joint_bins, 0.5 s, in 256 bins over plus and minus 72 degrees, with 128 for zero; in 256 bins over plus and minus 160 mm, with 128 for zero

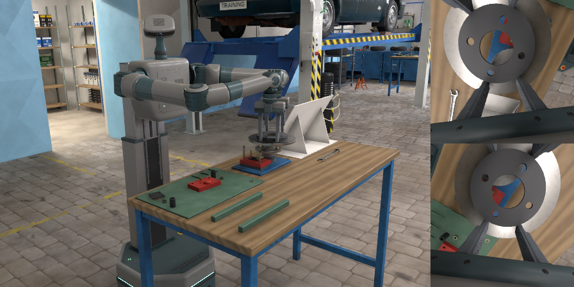R joints 85 -1 -79 70 -101 101 136, 655 87 153, 1 -5 -100, 92 40 -1, 62. L joints 84 41 -79 105 87 -100 -2, 593 226 151, -2 5 -100, -91 -41 0, 62. Torso joints 741. Base. Camera 1649 -1370 621, -65 72 -27, 75 66 -3

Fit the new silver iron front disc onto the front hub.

128 128 128 128 128 128 127 120 128 127 128 127 128 128 128 120 128 83 171 128
